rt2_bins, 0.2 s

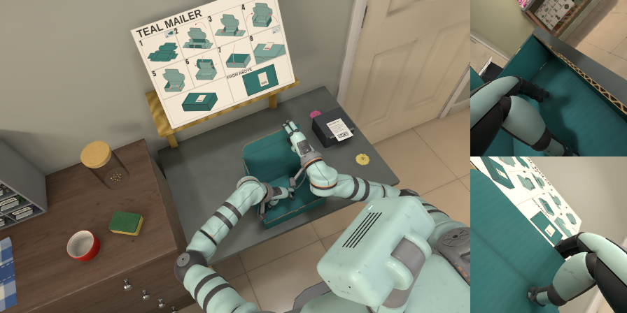R 615 -61 1003, 86 2 -51, 51 1 86, 42, tips 13 13 105, 18 68 105, 4 66 105. L 499 16 773, 1 -3 -100, -6 100 -3, 81, tips 12 9 103, 17 -87 105, 3 -90 105. Base. Camera 41 224 1876, 54 -10 -84, -35 -93 -12

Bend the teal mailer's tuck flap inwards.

0 128 128 128 129 91 128 126 128 128 128 128 127 128 128 128 128 128 128 128 128 128 128 0 128 128 128 128 128 128 128 128 128 128 128 128
